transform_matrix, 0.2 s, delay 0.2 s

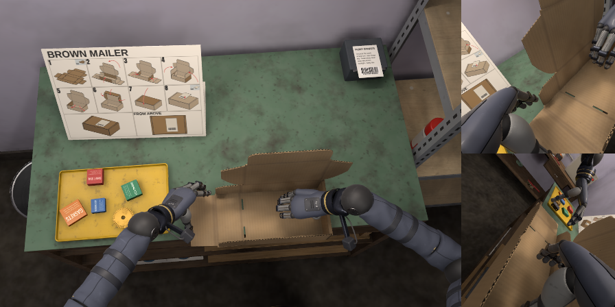R 487 -17 56, 17 -1 -98, 5 100 0, 81, tips 15 -1 125, 21 94 126, 4 95 125, -12 95 122, -27 93 108. L 512 261 70, -8 -31 -95, -90 43 -7, 96, tips 15 12 123, 21 -104 125, 4 -106 125, -13 -107 122, -28 -101 104. Base. Camera 213 201 1266, 36 -3 -93, -8 -100 0
right matrix: -0.983 0.051 0.174 0.487 0.050 0.999 -0.008 -0.017 -0.174 0.001 -0.985 0.056; gripper: 0.081; thumb: 0.015 -0.001 0.125; index: 0.021 0.094 0.126; middle: 0.004 0.095 0.125; ring: -0.012 0.095 0.122; little: -0.027 0.093 0.108
left matrix: -0.434 -0.898 -0.076 0.512 -0.844 0.434 -0.315 0.261 0.315 -0.073 -0.946 0.070; gripper: 0.096; thumb: 0.015 0.012 0.123; index: 0.021 -0.104 0.125; middle: 0.004 -0.106 0.125; ring: -0.013 -0.107 0.122; little: -0.028 -0.101 0.104
base: 0.000 0.000 0.000

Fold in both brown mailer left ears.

right matrix: -0.983 0.055 0.177 0.490 0.055 0.998 -0.004 -0.018 -0.177 0.006 -0.984 0.007; thumb: 0.015 -0.002 0.125; little: -0.028 0.097 0.106
left matrix: -0.438 -0.896 -0.074 0.512 -0.843 0.438 -0.312 0.260 0.312 -0.074 -0.947 0.070; index: 0.022 -0.106 0.125; middle: 0.005 -0.106 0.125; ring: -0.013 -0.106 0.122; little: -0.028 -0.104 0.102
